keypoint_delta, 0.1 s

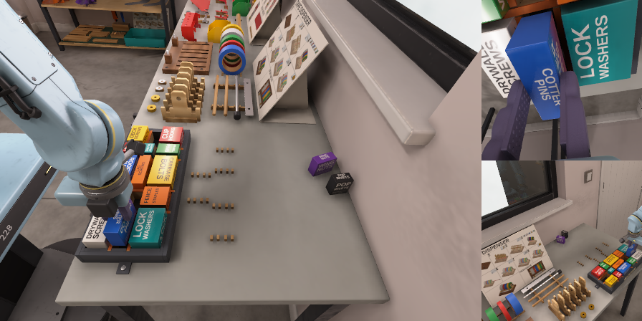R -193 413 245, 0 100 0, 100 0 2, 26. Base. Camera 510, 4 73 69, 100 -6 0

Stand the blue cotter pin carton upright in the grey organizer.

R499505500514500500486500499
